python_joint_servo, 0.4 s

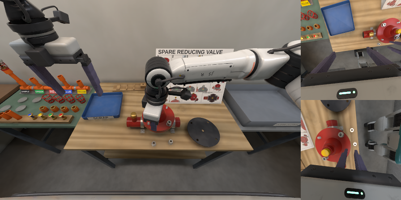R joints 96 18 -96 109 -85 85 17, 362 -20 166, -1 -1 -100, -96 28 1, 27. L joints 135 51 -117 108 -62 91 -130, 409 250 319, 0 0 -100, -1 -100 0, 128. Torso joints 396. Base. Head 0 48. Camera 149 0 563, 67 0 -74, 0 -100 0
right.servo_j([1.684, 0.309, -1.671, 1.906, -1.483, 1.482, 0.301])
right.gripper.move(0.027)
left.servo_j([2.351, 0.887, -2.039, 1.883, -1.080, 1.593, -2.263])
left.gripper.move(0.128)
torso.move(0.396)
base.move(0.000, 0.000, 0.000)
head.move(0.001, 0.837)

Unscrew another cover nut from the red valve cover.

right.servo_j([1.682, 0.145, -1.678, 1.642, -1.462, 1.474, 1.101])
